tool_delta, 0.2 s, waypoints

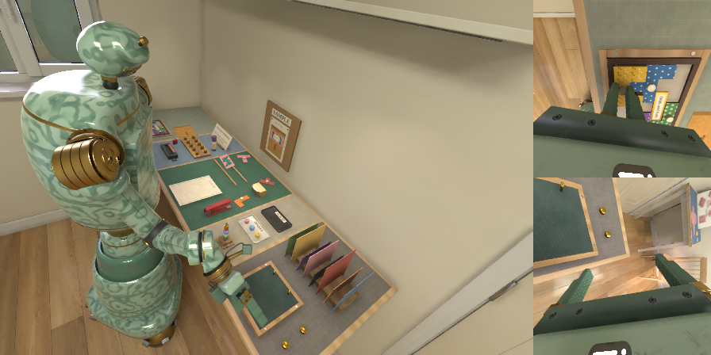R 55 632 282, 64 67 -37, 42 -72 -56, 110. L -681 746 1424, 0 100 0, 93 0 38, 14. Base. Camera 777, 9 59 80, 99 -15 0

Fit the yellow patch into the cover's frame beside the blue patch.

R500500501 L500500506500500500487
